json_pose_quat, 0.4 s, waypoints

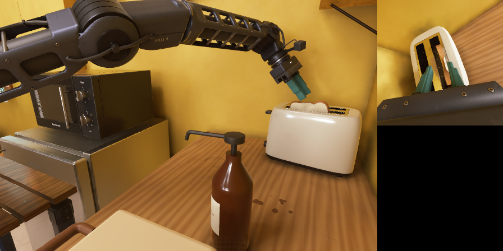R 841 756 242, 62 2 -78, -26 -94 -23, 34. Camera 845 -32 362, -46 84 -30, 88 47 -2
{"arm": {"position": [0.841, 0.756, 0.242], "rotation": [0.066, -0.930, 0.164, -0.323], "gripper": 0.034}}

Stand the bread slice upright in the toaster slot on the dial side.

{"arm": {"position": [0.794, 0.755, 0.319]}}
